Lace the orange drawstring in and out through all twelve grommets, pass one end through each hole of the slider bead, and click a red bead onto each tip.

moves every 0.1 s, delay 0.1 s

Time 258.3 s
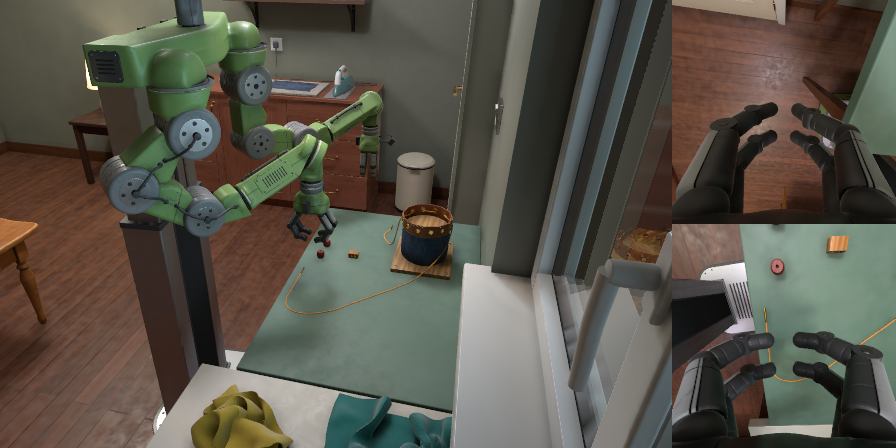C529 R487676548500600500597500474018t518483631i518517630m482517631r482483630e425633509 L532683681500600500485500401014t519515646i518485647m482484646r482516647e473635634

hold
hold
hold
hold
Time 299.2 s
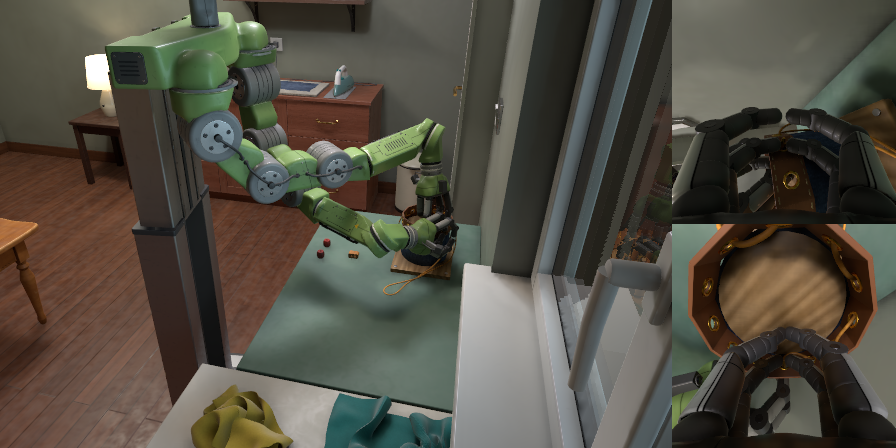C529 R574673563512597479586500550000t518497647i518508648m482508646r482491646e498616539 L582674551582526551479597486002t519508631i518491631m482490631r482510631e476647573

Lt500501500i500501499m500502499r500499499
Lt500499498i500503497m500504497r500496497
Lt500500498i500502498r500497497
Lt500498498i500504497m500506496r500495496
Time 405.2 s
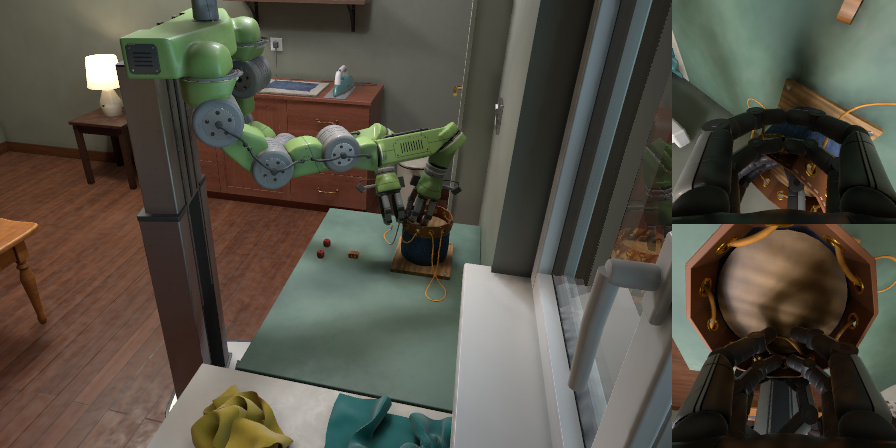C529 R560673571472596500501500400014t519485647i518515647m482510645r482489645e503609548 L546676569518585450498551586000t518508630i518495630m482492631r482507631e461639620

R496499499m500515503r500487503 L495499499
Rm500515503r500487503 L491500499
Rm500515503r500487503 L488501499
Rm500515503r500487503 L487500499
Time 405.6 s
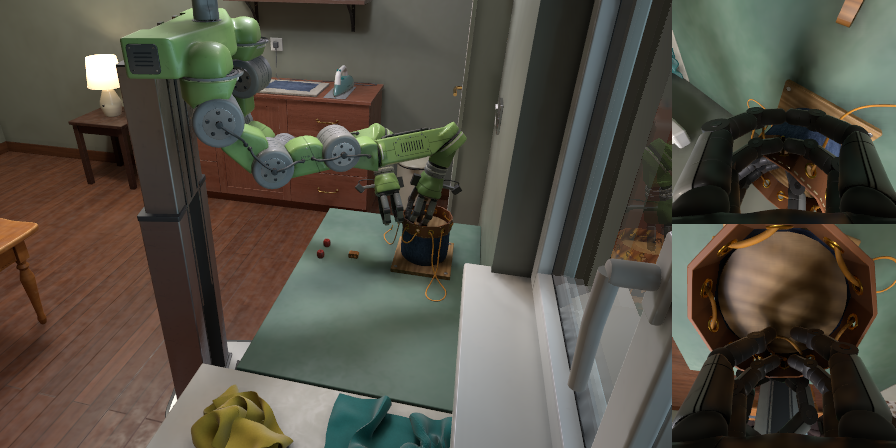C529 R560672571472596500501500400014t519485647i518515647m482512645r482487646e503609548 L545676569518585450498551586000t518508630i518495630m482492631r482507631e460640620

R496498499m500515504 L485500499501502500500
R497497499m500516504r500487503 L483500499502505501500
R497495499r500487503 L480500501503507502500
R497495499 L477501502505508503500
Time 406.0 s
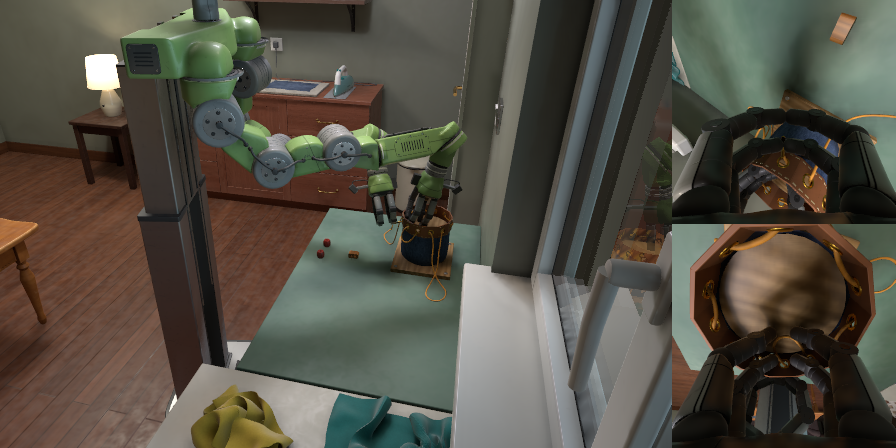C529 R561672571472596500501500400014t519485647i518515647m482516647r482484647e503608548 L539677569516585451500550587000t518508630i518495630m482492631r482507631e456640621

R498495499m500509501r500493501 L476501503507506503500
R499495499m500506501r500496501 L476501503510504502500
R500492499m500504501r500498501 L476501503512503501500
R500489499m500501500r500501500 L476502502512502501500
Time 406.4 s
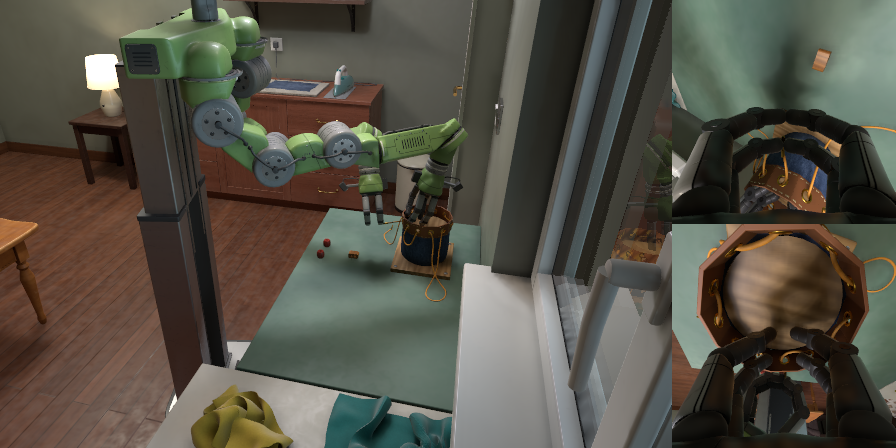C529 R561670571472596500501500400014t519485647i518515647m482523648r482477648e504607548 L530677571510590458506542591000t518508630i518495630m482492631r482507631e452639621

R500488499m500497500r500505499 L475502502510501500500
R501488499m500492498r500508498 L473502503508501500500
R501488498m500491498r500507498e503495499 L470503503506500500500
R500489495 L469503502504500500500
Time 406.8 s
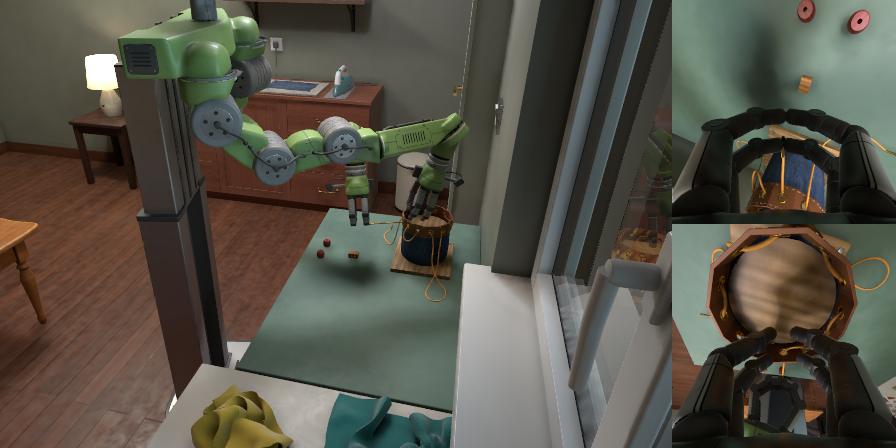C529 R561666571472596500501500400014t519485647i518515647m482522648r482480648e504603548 L520679572509595471508528596000t518508630i518495630m482492631r482507631e446638622

R499491492500500499500 L471504502504500500500
R498491490r500501500 L474503502503500500500
R498491489500500499500r500501500 L477502501503500501500
R498491488 L480502501503499501500
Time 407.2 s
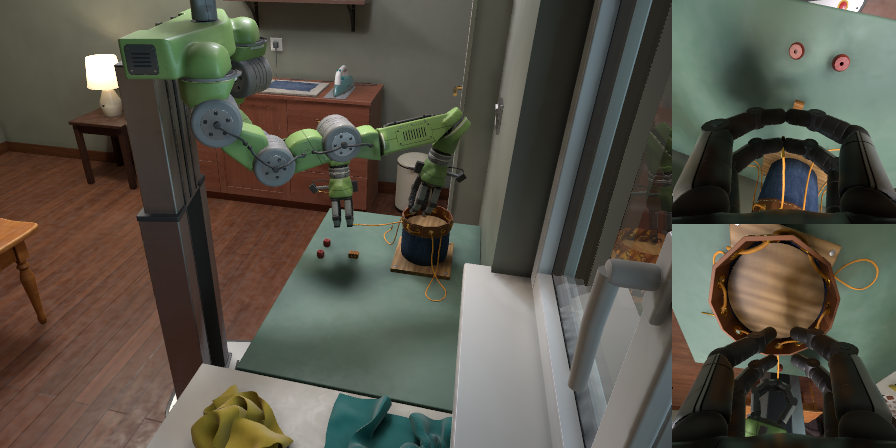C529 R562662568473596500501500400014t519485647i518515647m482516647r482484647e504602547 L508680573510597476508523597000t518508630i518495630m482492631r482507631e438638626

R497493485500501499500 L481502500
R495496480500501498500 L481502501502500500500
R494497477500500498500 L481502501502500500500
R494498476500500498500 L481502501502500500500
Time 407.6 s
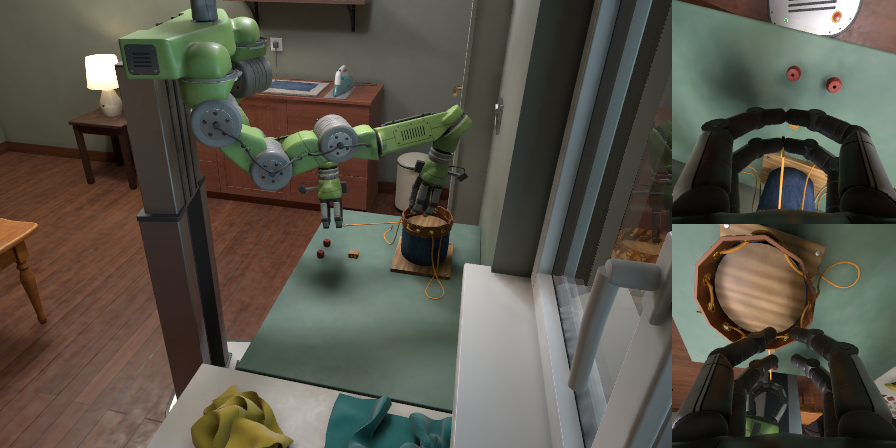C529 R561659562475597500500500400014t519485647i518515647m482515647r482485647e501602543 L501681574510597480507520598000t518508630i518495630m482492631r482507631e433637629

R495498477499500498500 L481502501502500500500
R495498477499500498500 L481502501503500500500
R494498476500500498500 L481502501
R494499476500500498500 L481502502502500500500
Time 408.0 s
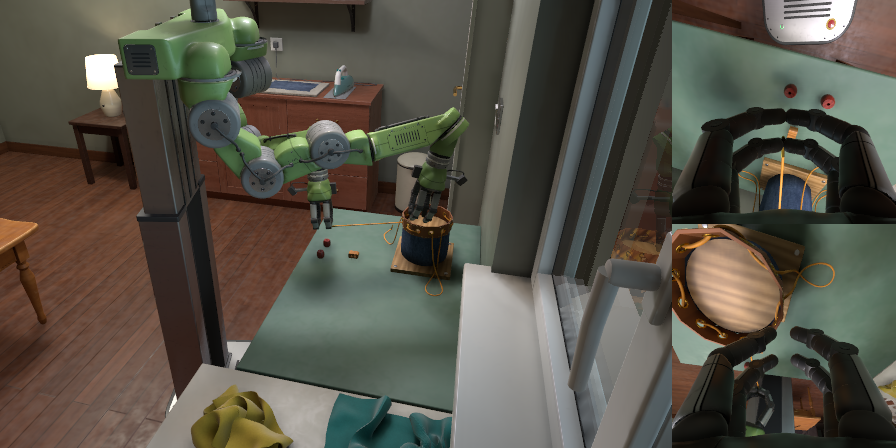C529 R559659552478598500500500400014t519485647i518515647m482515647r482485647e497604539 L493682574510598483507517598000t518508630i518495630m482492631r482507631e429637633

R494499475500500498500 L481502502502500500500
R494498476500500497500 L481502501503500500500
R493499476 L481502501
R493500476499500498500 L481501501502500500500
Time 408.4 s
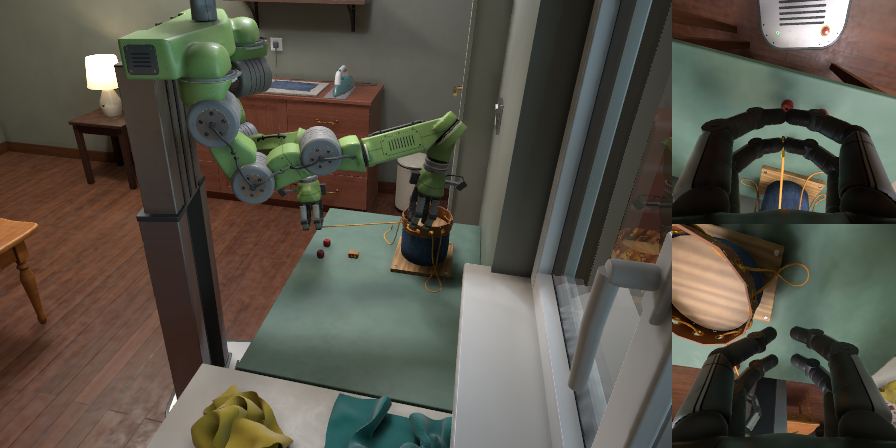C529 R558658543481598500500500400014t519485647i518515647m482515647r482485647e492606534 L487682575510598485507514599000t518508630i518495630m482492631r482507631e426636637

R493501476499500497500 L481502502502499500500
R493501476500501497500 L481502501502499500500
R492502477500500497500 L481502501503500500500
R491503477500500497500 L482502501
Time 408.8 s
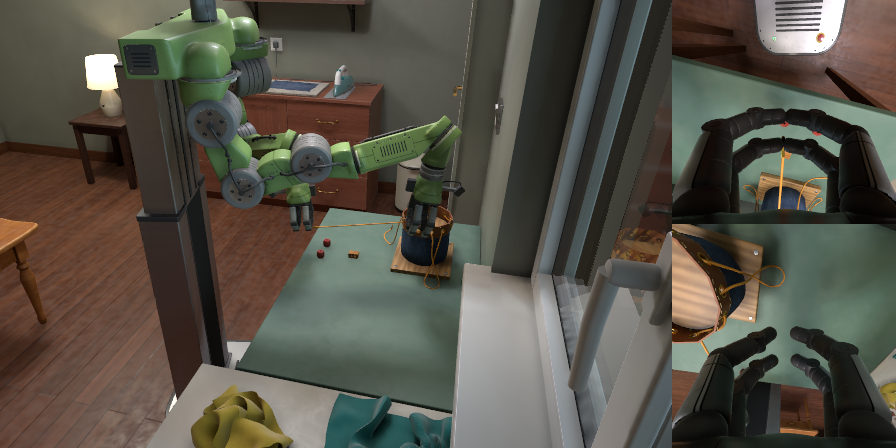C529 R555659533486599500500500400014t519485647i518515647m482515647r482485647e488609529 L479683576511599489506511599000t518508630i518495630m482492631r482507631e425638642

R490505478500500497500 L489503504503504500500
R490506479500501497500 L499504508503510501500
R490508479499501497500 L513507514504518501500
R490508480499500497500 L524509518504525501500
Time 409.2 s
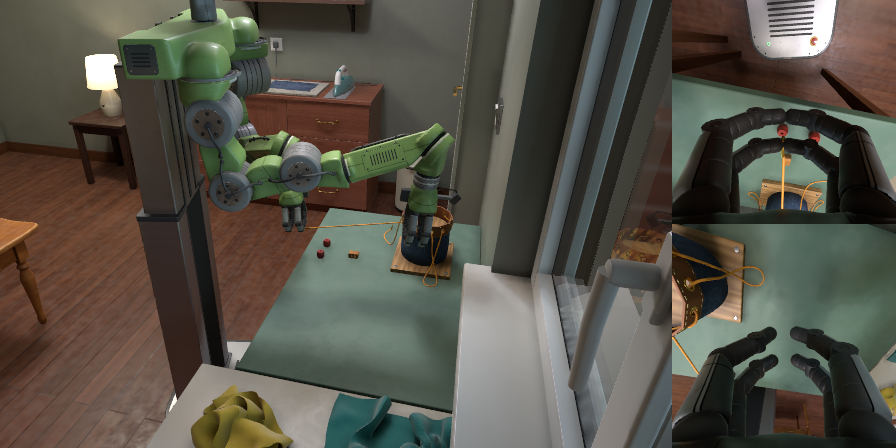C529 R552661523490600501499501400014t519485647i518515647m482515647r482485647e482613526 L475685578510599492512507599000t518508630i518495630m482492631r482507631e425639644

R489511485500500497500 L532510522505530501500
R489514493500500497500 L536510524505533501500
R489517500500501498500 L537511526505535500500
R489518505500501498500 L537511526504536500500
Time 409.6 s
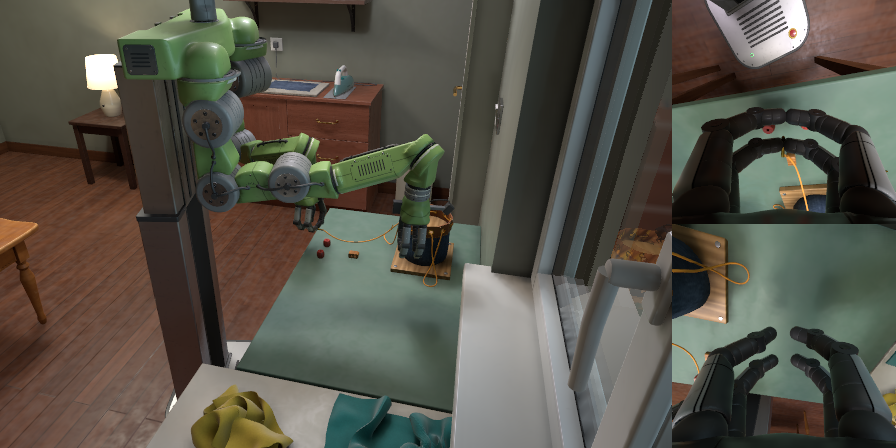C529 R548666517495600500499500400014t519485647i518515647m482515647r482485647e476619524 L487689586505600495550502587000t518508630i518495630m482492631r482507631e425643636

R489518507500500498500 L537511526504536500500
R489518508500500498500 L537511526503536500500
R490516510500500498500 L537511526503536500500
R492514512 L537511526503536500500
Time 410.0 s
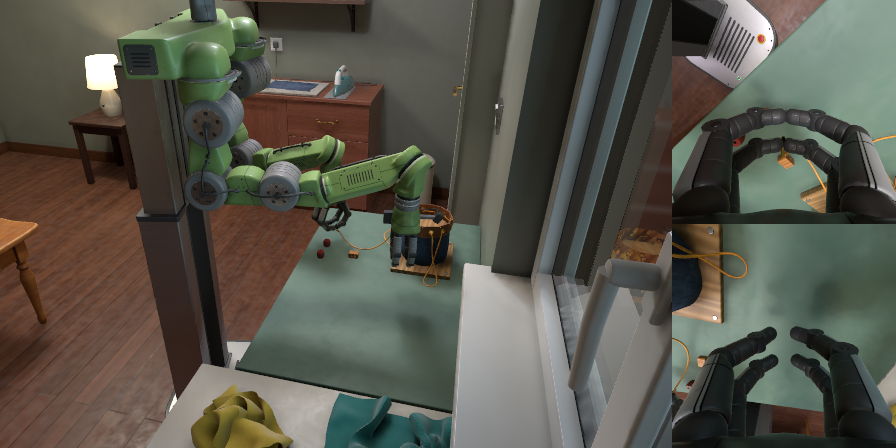C529 R544673520498600500498500400014t519485647i518515647m482515647r482485647e470625525 L502694597501600497586500551000t518508630i518495630m482492631r482507631e432648628

R494513514 L537511526502535499500
R495512515500501500500 L537511526502534499500
R496511513 L533510523501531499500
R496509511 L527508519501526499500
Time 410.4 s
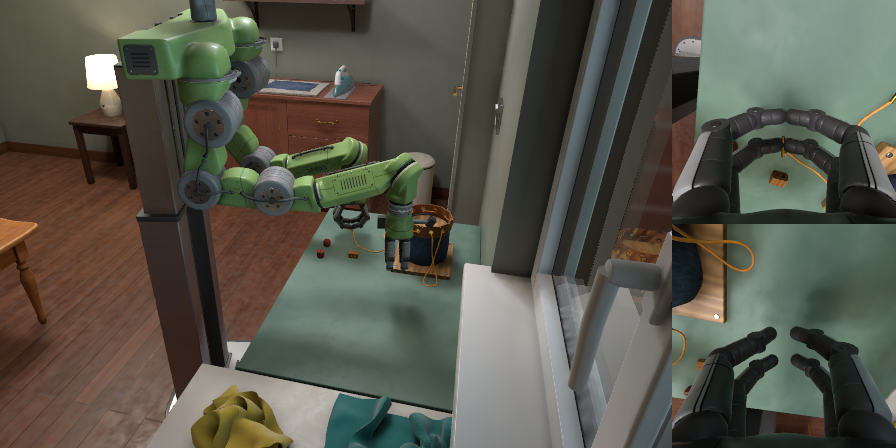C529 R542678524499600500498500400014t519485647i518515647m482515647r482485647e466628526 L515698606500600499600500510000t518508630i518495630m482492631r482507631e444653624

R496507509500500499500 L518508513501518499500
R497505508 L509509507501510499500
R497504507 L503511502501505499500
R497504507 L501512501
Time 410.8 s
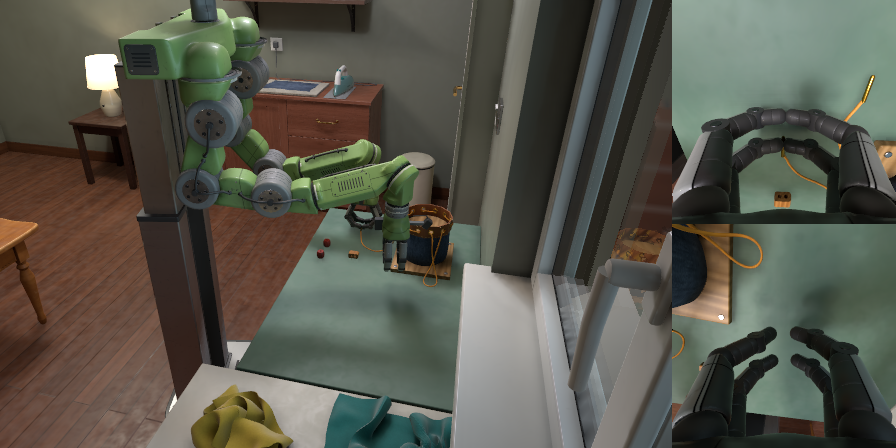C529 R541682529500600500497500400014t519485647i518515647m482515647r482485647e464630528 L526703613499600500597501476000t518508630i518495630m482492631r482507631e451655624

R498503505 L500509500
hold
hold
hold
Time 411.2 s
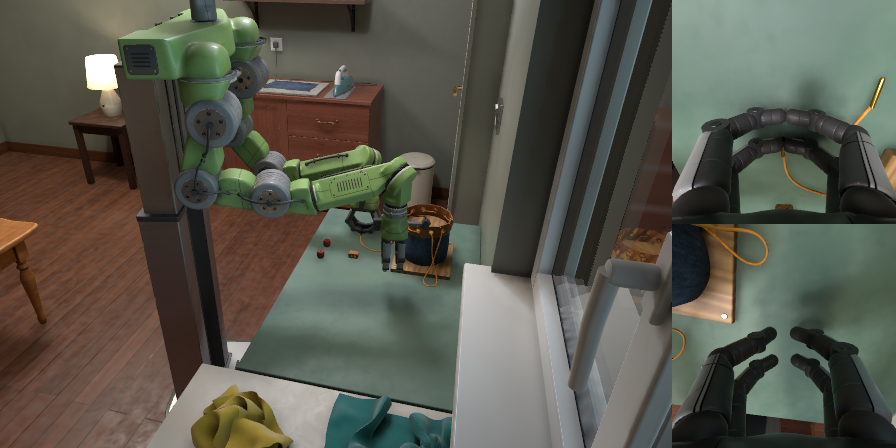C529 R540684531500600500497500400014t519485647i518515647m482515647r482485647e464631528 L526707614500600501597500475000t518508630i518495630m482492631r482507631e451656624

hold
Li500501499m500503498r500497498
Lt500503500i500497500m500499499r500502499
Lt500507501i500491501m500494500r500507500
Lt500508501i500490500m500492500r500509500
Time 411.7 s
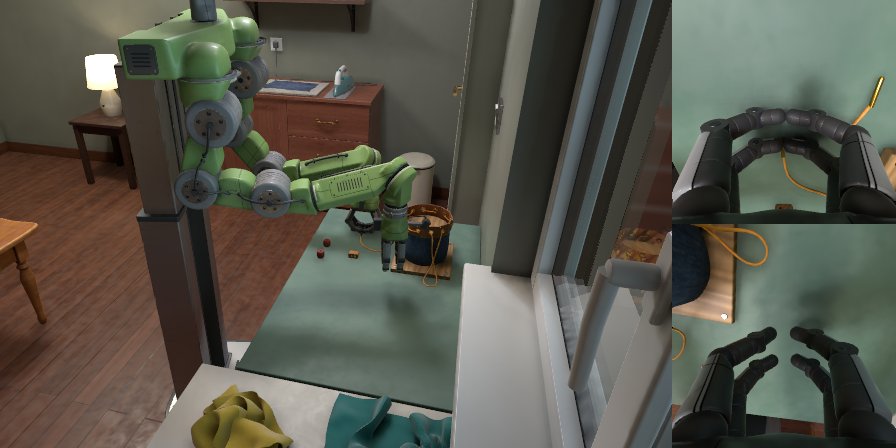C529 R540684531500600500497500400014t519485647i518515647m482515647r482485647e464631528 L526706614500600501597500475000t518509630i518493630m482492630r482508630e451656624

Li500492501
Lm500496500
Li500498500
hold
hold
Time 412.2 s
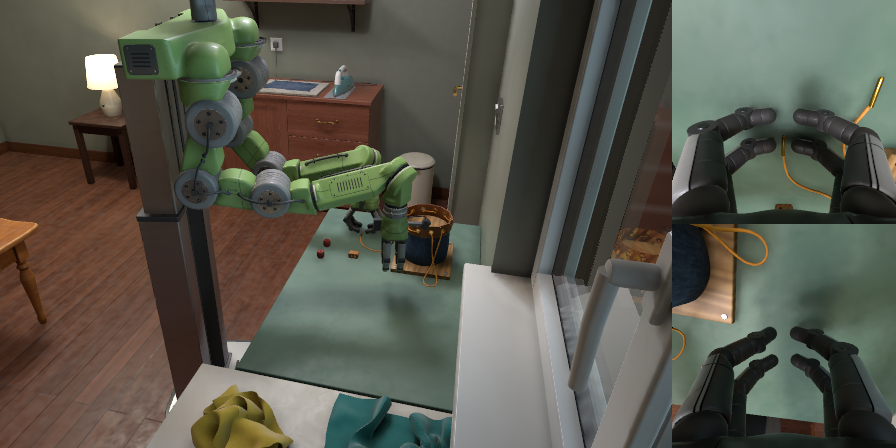C529 R540684531500600500497500400014t519485647i518515647m482515647r482485647e464631528 L526706614500600501597500475017t518517631i518484630m482484630r482516630e451656624

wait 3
Rt500498501i500502501m500502501r500498501
Rt500485504i500515504m500515504r500485504
Rt500467505i500536505m500536505r500464505
Rt500455501i500550500m500549500r500450500
Rt500460496i500545495m500544495r500456495
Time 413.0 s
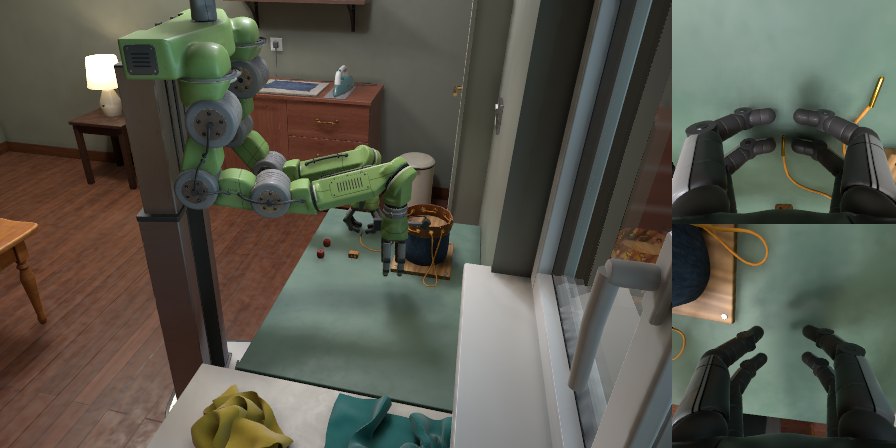C529 R540684531500600500497500400060t519462652i518538652m482538652r482462652e464631528 L526706614500600501597500475017t518517631i518484630m482484630r482516630e451656624

Rt500474495m500527494r500473494
Rt500485496
Ri500504499
hold
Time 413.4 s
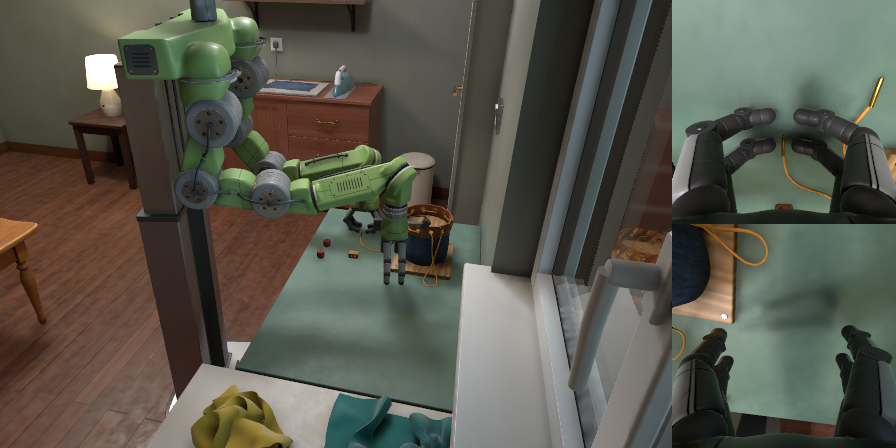C529 R540684531500600500497500400126t519426647i518573647m482573647r482427647e464631528 L526706614500600501597500475017t518517631i518484630m482484630r482516630e451656624

Rt500501500
R499500500500499500500t500511500i500494500m500495500r500505500 L499495500
R499500500500498500500t500514500i500489500m500489500r500511500 L499487500
R499499500500497500500t500512500i500489500m500488500r500512500 L499477500500499500500
